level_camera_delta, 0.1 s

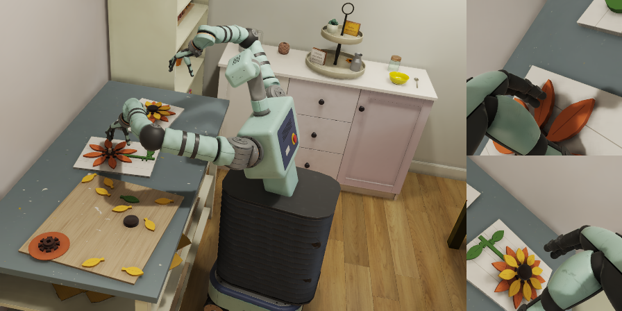R -133 874 1899, 0 100 0, -94 0 34, 81, tips 13 -10 103, 18 89 104, 3 90 105. L -365 1125 1714, 5 100 -2, 90 -6 -42, 73, tips 13 4 105, 17 -83 106, 3 -81 105. Base. Camera 1173, 6 56 83, 100 -10 0

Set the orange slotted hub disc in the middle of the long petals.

R500500500500500500500t500500500 L494490468500493501479t500488500i500511500m500512500 B500500500
